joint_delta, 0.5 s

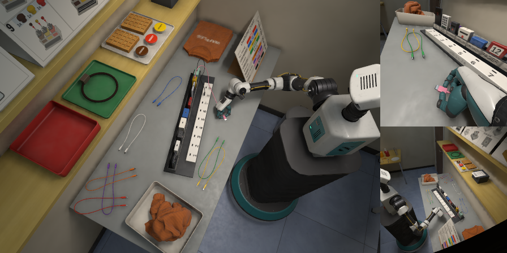R joints -5 43 105 74 -61 -7, 397 -297 -4, -15 43 -89, 94 33 0, 4, tips 18 33 106, 18 59 108, 6 44 65, -9 41 57, -21 41 52. Torso joints 366. Base. Camera 687 436 1352, -5 -45 -89, -100 6 2

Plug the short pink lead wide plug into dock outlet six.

R494526525511505527498t499501499i500497499m500500501r499502500l500500501 B500500500
